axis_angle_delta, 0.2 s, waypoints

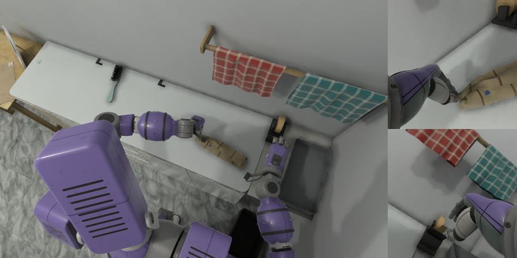R 530 -305 947, 64 -1 -77, 77 -1 64, 26, tips 15 26 124, 21 67 125, 4 67 125, -13 68 122. L 494 34 857, -17 0 -99, -99 1 17, 0, tips 14 -39 125, 20 -50 125, 3 -48 125, -13 -47 121. Base. Camera 144 -190 1965, 30 21 -93, 39 -92 -8

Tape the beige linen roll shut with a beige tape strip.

right position: 0.0 0.0 0.0; gripper: 2.6; thumb: 0.0 0.0 0.0
left position: -0.6 0.1 -0.3; rotation: 0.23 -0.97 0.00 0.5; thumb: 0.3 -1.9 -0.7; index: 0.0 1.0 -0.4; middle: 0.1 0.4 -0.2; ring: 0.0 0.0 0.0
base: 0.0 0.0 0.0
